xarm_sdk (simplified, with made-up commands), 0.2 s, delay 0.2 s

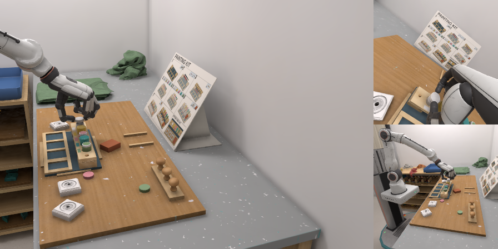R 539 224 885, 2 1 -100, 97 23 3, 15, tips 24 41 154, 25 90 156, 9 63 91, -14 59 82, -31 59 74. Base. Camera 733 -1030 1416, 14 91 -40, 99 -14 4
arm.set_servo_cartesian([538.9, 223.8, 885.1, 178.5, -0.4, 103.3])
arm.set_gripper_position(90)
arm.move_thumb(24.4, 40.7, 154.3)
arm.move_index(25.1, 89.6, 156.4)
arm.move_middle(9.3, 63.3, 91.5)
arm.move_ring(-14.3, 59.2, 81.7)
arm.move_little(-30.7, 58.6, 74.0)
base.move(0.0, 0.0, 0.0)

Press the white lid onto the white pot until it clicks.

arm.set_servo_cartesian([539.9, 222.3, 884.4, 178.5, -0.4, 102.8])
arm.set_gripper_position(0)
arm.move_thumb(24.5, 43.9, 153.4)
arm.move_index(25.7, 85.9, 155.1)
arm.move_middle(9.3, 62.8, 92.2)
arm.move_ring(-14.6, 59.0, 81.9)
arm.move_little(-30.0, 58.2, 74.3)
base.move(-0.1, -0.1, 0.0)
